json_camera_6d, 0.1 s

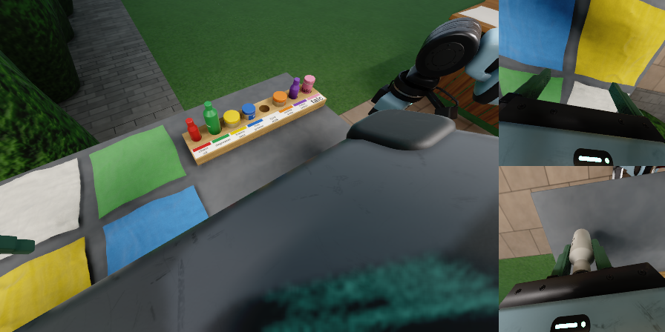R 339 -100 468, -1 49 87, -80 52 -30, 37. L -419 158 255, 0 49 87, -86 45 -25, 110. Base. Head -31 61. Camera 1284, 0 -49 -87
{"right": {"position": [0.339, -0.100, 0.468], "rotation": [0.598, 0.699, -0.392, -0.801, 0.517, -0.301], "gripper": 0.037}, "left": {"position": [-0.419, 0.158, 0.255], "rotation": [0.515, 0.750, -0.415, -0.857, 0.449, -0.252], "gripper": 0.110}, "base": [0.000, 0.000, 0.000], "head": [-0.546, 1.061]}

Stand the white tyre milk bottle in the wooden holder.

{"right": {"position": [0.306, -0.126, 0.468], "rotation": [0.621, 0.683, -0.383, -0.783, 0.537, -0.313], "gripper": 0.031}, "left": {"position": [-0.419, 0.158, 0.255], "rotation": [0.515, 0.750, -0.415, -0.857, 0.449, -0.252], "gripper": 0.110}, "base": [0.000, 0.000, 0.000], "head": [-0.546, 1.061]}
